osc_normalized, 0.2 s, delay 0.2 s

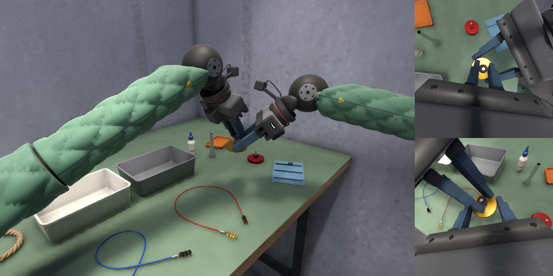R 788 34 127, 22 74 -63, 96 -29 -1, 55. L 790 37 153, 28 -43 -86, -84 -54 0, 19. Camera 172 168 387, 93 -8 -36, -10 -99 -4

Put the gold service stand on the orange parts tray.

[0.000, 0.000, 0.000, 0.000, 0.000, 0.000, 0.18, 0.000, -0.001, -0.011, 0.000, 0.000, 0.000, 0.69]
